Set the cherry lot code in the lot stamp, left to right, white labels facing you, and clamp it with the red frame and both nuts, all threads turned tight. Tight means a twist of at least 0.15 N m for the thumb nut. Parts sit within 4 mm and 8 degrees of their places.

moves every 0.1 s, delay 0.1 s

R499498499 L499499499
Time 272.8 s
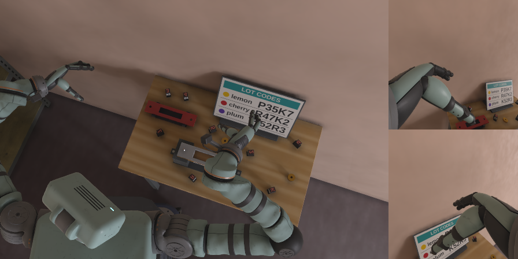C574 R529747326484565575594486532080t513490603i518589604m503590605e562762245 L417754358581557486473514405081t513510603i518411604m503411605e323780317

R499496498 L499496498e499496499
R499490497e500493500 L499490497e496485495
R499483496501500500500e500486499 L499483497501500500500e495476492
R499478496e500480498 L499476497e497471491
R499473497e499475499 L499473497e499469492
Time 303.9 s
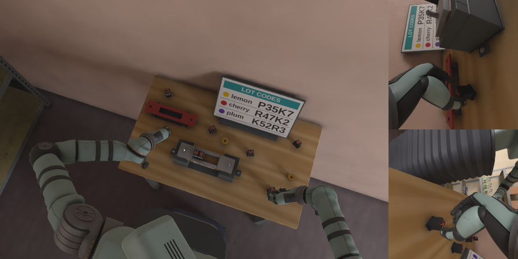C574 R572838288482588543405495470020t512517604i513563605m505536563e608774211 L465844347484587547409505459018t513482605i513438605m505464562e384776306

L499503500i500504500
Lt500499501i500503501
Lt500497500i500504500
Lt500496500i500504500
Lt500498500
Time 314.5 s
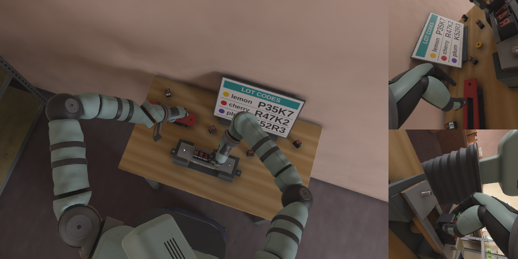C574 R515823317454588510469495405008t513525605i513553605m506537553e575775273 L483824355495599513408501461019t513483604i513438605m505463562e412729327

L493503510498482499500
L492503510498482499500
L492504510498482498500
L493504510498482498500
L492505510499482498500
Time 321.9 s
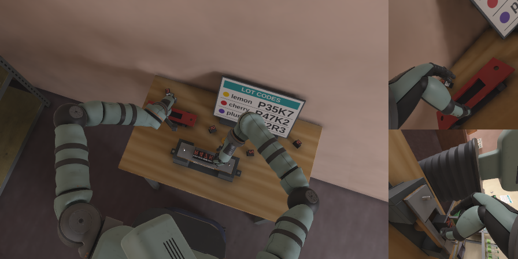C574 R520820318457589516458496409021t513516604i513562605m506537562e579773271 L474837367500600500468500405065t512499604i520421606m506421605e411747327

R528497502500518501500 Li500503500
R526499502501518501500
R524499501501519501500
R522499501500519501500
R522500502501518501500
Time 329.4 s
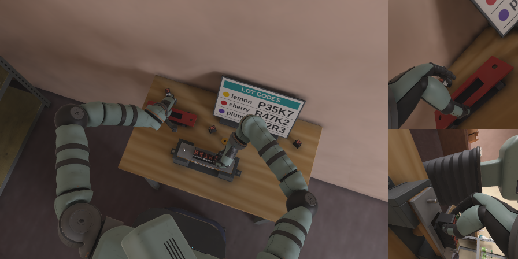C574 R519823315449585512469495405008t513525604i513553605m506537554e578777269 L474840367500600500468500405062t512498604i520423606m506423605e411749327

R500504499 L500511498t500496501i501500500m500502500
R500504499t501511497i501488496m500501499 L500509498t500491500i500503500m500504500
R500504498t500504499i500496499m500500499 L500506499t500495500i500503500m500504500
R500502498t500499500i500501500m500499500 L500502499t500496500i500504500m500505500
R500500499t500499500m500499501 L500500499t500496500i500504500m500505500
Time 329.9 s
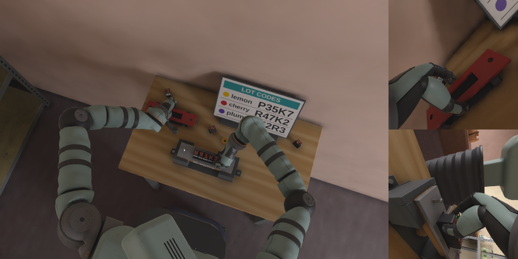C574 R519827315449585512469495405009t513524604i513553605m506538553e577778269 L474846367500600500468500405052t513491604i520426606m506428605e412754326

Rt500498500i500502500m500500501 Lt500496500i500504500m500505500
Rt500498500i500502500 Lt500501500i500504500m500505500
Rt501496500i501504500 Li500504500m500501500
Li500504500
Rt500498500i500503500m500499504 Li500505500m500499500
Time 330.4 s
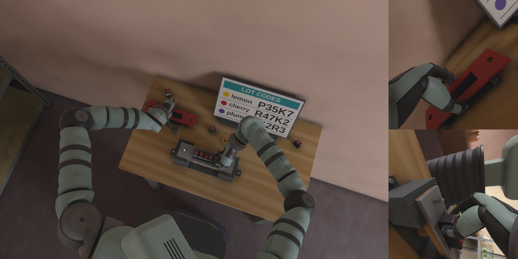C574 R519827315449585512469495405014t513520604i513557605m506537554e577778269 L474846367500600500468500405047t513492605i520432606m506432605e412754326

Rm500499506 Li500500499m500501500
Ri499501500 Lt501492499i500502499m500504499
Rm499500505 Lt501486499i499505500m500507499
Rt500499500 Lt501482498i499508499m500508498
L500497499
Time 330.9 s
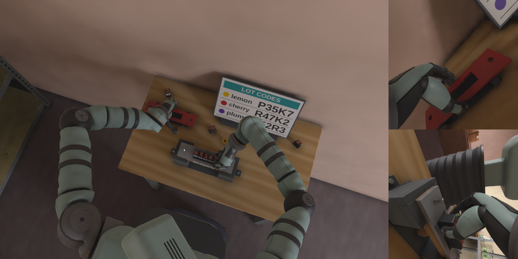C574 R519827315449585512469495405016t513519604i513560605m505536561e577778269 L474846367500600500468500405044t513490604i520433605m506433605e412754326

R500496499 L500489499t501483498i500510499m499510498e502490502
R501491498t500498500i500502500 L500478498
R503486498 L504465494
R508483497500499499500 L508457487t501482497m500508498
R522487494499496497500 L516459476
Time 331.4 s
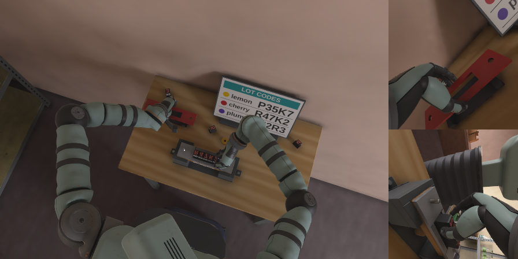C574 R519824315450585512469495405018t513517604i513561605m505536562e578777269 L475838366500600500468500405044t513490605i520434605m505434605e411747327

R537494492499494495500 L524467465e513480503
R546499491499493493500 L529475459
R548503491498491491500 L531481456
R548505491498490489500 L532484455
R547505491499489488500 L531484455e534495502
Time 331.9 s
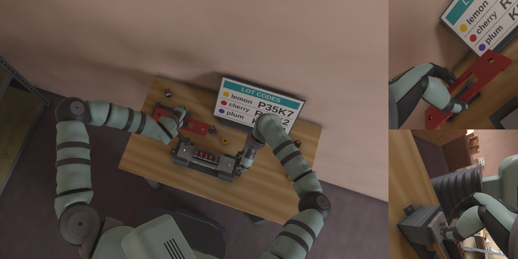C574 R542822311460591504481496402019t513517604i513562605m505536562e587768267 L489821346500600501468501405043t513490604i520434606m505434605e420738329

R546504491500489488500 L530484456e536492501
R547504491500489488500 L529486456e538493499
R547505490501489488500 L528492456
R547505490501488488500 L526499461
R546507490501489488500 L516509475
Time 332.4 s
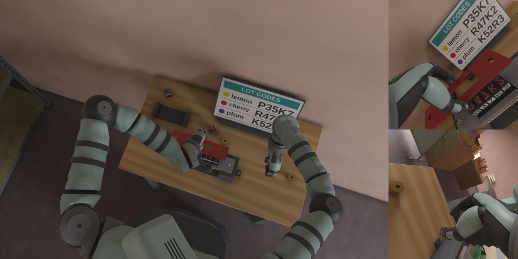C574 R569825307480598499501499400019t513517604i513562605m505536562e593763263 L506815322500600501468501405043t513490604i521434606m506434605e441736328

R544510491502490489500 L505516490
R537518493502491490500 L500511498
R529525494502492491500
R515527496501494494500 L498499500
R504523498501496496500
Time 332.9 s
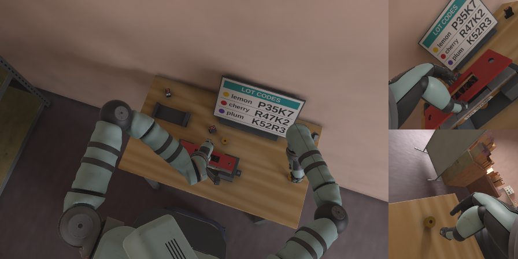C574 R589834303496600499516500401019t513517604i513562605m505536562e595768259 L509821318500600500468500405043t513490604i521434606m506434605e444741327

R499513498
hold
R498499499
hold
hold
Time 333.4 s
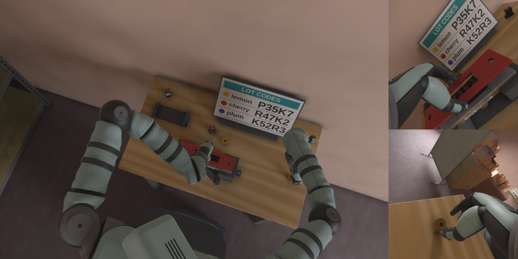C574 R591841303499600500520500402019t513517604i513562605m505536562e592773258 L509821318500600500468500405043t513490604i521434606m506434605e444741327

hold
R498498500
L498498500
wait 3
Ri500501500m500500501
Rt500494501i501508501m500501510
Rt500484501i502517501m499511528
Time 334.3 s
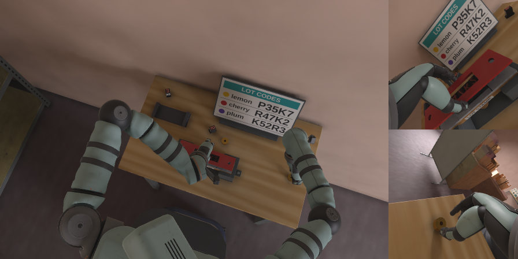C574 R591841303499600500520500402019t513517604i513562605m505536562e592773258 L509821319500600500468500405043t513490604i521434606m506434605e444741327

Rt500476500i504523500m499537541
Rt500478498i505519498m500549533
Ri505512498m501540516
Rm502524502
Rm501511499
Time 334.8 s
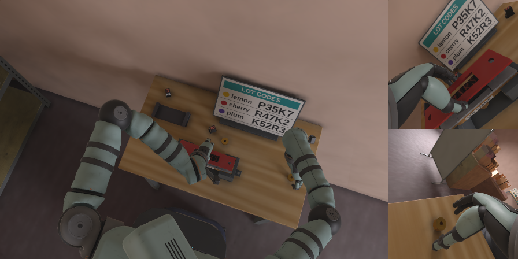C574 R591841303499600500520500402078t513492604i518587605m504579606e592773258 L509821319500600500468500405043t513490604i521434606m506434605e444741327

hold
hold
Rm500501500
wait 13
L499499499499500499500
L499501500498499498500
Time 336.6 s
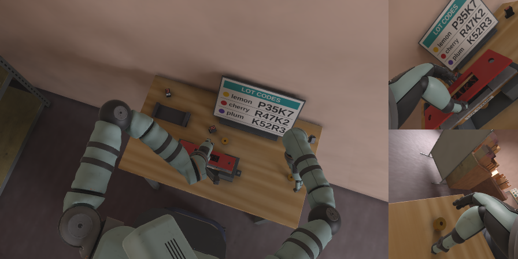C574 R591841303499600500520500402080t513490603i519589604m505590605e592773258 L509821318500600500468500405043t513490604i521434606m506434605e444741327

L499502500
L498503500
L498504499
L499504499
L499503499
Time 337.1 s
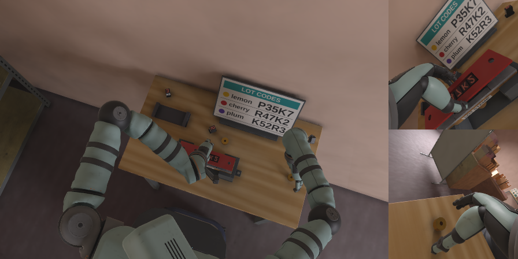C574 R591841303499600500520500402080t513490603i519589604m505590605e592773258 L509823319502600498469499405043t513490604i521434606m506434605e443743327

L499503499
L499504499
L499504499
L498504499
L498504499
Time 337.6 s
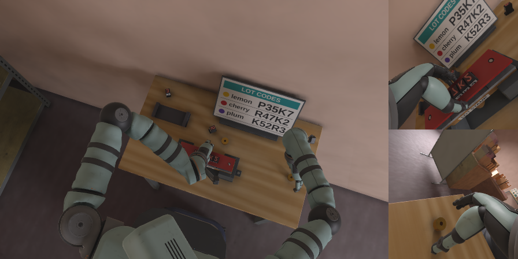C574 R591841303499600500520500402080t513490603i519589604m505590605e592773258 L509826319502600498469499405043t513490604i521434606m506434605e443745327

L499503499
L499502499t501486498i498507499m500506499
L499502499t500495500i499502500m500502500
L499501499t500501500i500499500m500499500
Lt500501500i501499500m500499500
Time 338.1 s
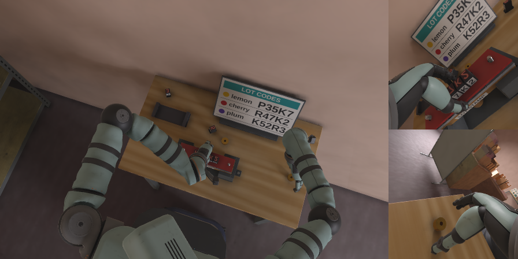C574 R591841303499600500520500402080t513490603i519589604m505590605e592773258 L509829319502600499469499405045t513491605i520433606m506433605e443747327

Lt500502500i501498500m500498500
Lt500502500i500498500m500498500
Lt500505500i500494500m500494500
Lt500504500i500494500
Lt500502500
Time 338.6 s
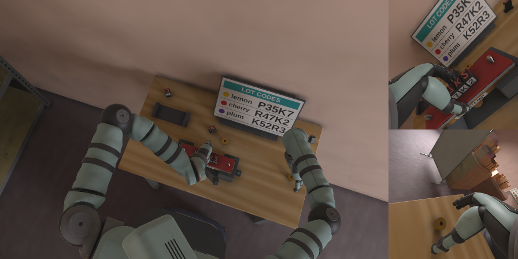C574 R591841303499600500520500402080t513490603i519589604m505590605e592773258 L509829319502600499469499405053t512495605i520429606m506429605e443748327

hold
hold
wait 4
Rt500511501i500495501m500494500 L499495499
Rt500516501i500489501m500488500 L499491500
Rt500516501i501486501m500487500 L500485501
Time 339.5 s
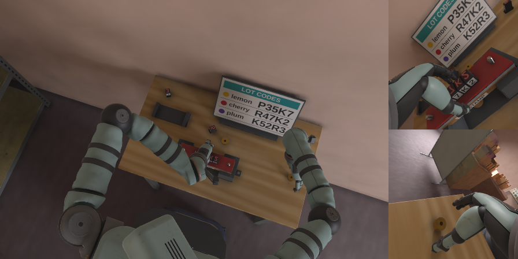C574 R591841303499600500520500402079t513495604i519586605m505587605e592773258 L509828318502600498469499405057t512496605i521426606m506426605e443747327

Rt500513500i501488500m500488500 L504480504
Rt500507500i500489500m500488500 L514478514501498500500e508482499
Rt500506500i500491500m500490500 L524478525501496500500t500497500i499502500m500503500
Rt500507500i500499500m500498500 L530483531500495501500t500495500i499504500m500505500
Rt500502500i500499500m500499500 L531491533500495501500
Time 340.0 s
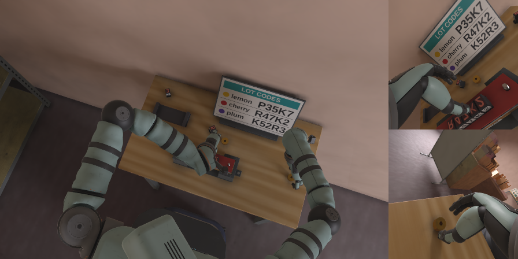C574 R591841303499600500520500402044t513512604i520568606m505568605e592773258 L519817329501600499474499404054t513494605i520427606m506428605e448739326

Rt500502500i500498500m500499500 L527509529501495500500t500495500i500504500m500505500
Rt500507499i500494499m500494499 L520528521501494500500t500496500i500504500m500504500
Rt500499500i500500499m500500501 L510541511501495500500t500501500i500501500m500501500
Ri500499500m500499500 L502544504501496499500t500496500i500502500m500502500
L498537500501497499500t500499500i500502500m500501500
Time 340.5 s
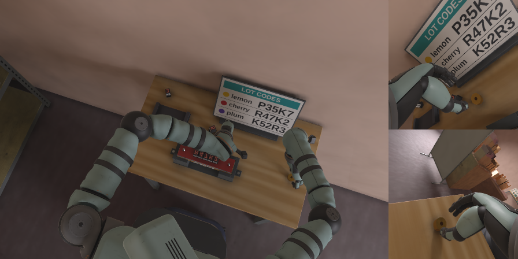C574 R591841303499600500520500402040t513514604i520567605m505567605e592773258 L529833339500600499483499401045t513490605i520431606m506433605e458753321

L497527498501498500500t500495500m500503500
L498515498501499500500t501490499i500506499m500505499e506510494
Lt500499500i500501500m500499500
Lt500502500m500498500
hold
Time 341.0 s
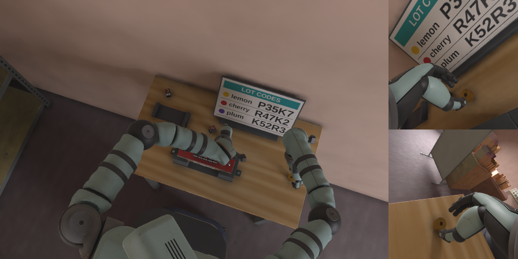C574 R591841303499600500520500402041t513512604i520566605m505567605e592773258 L528840339500600500485500401035t513483604i520435605m506436605e460758318

R498499500
R498503500 L499503500
R499507499 L499508500
R499509499 L498511499
R499511499t500503500i500498500m500498500 L499512499t500498500i500502500m500502500
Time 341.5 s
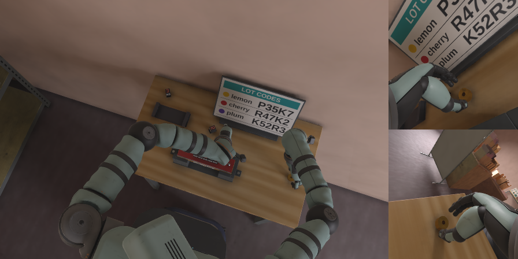C574 R591843303499600500520500402041t513512604i520566605m505566605e591774258 L528843339499600500485500401041t513487605i520434606m506434605e460760318

R499510498m500499500 L499511499t500496500
R499508499t500508500i500496500m500497500 L498508499t500498500i500503500
R498505500t500504500i500496500m500496500 L498505499t500495500i500506500m500505500
R499502499t500504500i500495500m500495500 L499503499t500495500i500506500m500505500
Rt500503500i500495500m500495500 Li500506500m500505500
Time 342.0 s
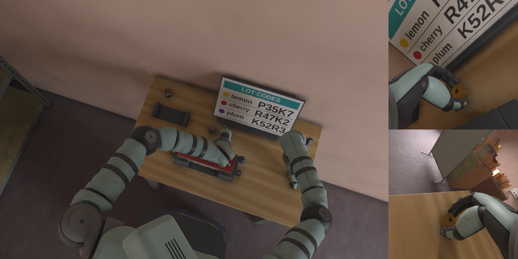C574 R591849303499600500520500402031t513518604i520561605m505563605e588778259 L528849339500600500485500401033t513483605i520439606m506438605e461764316

Rt500504500i500495500m500496500 Lt500496500i500506500m500505500
Ri500495500m500496500 Lt500496500i500506500m500505500
Rt500504500i500499500m500496500 Lt500501500i500502500m500505500
Rt500499500m500496500 Lt500501500m500505500
Rm500495500 Lt500495499i500504499m500501500
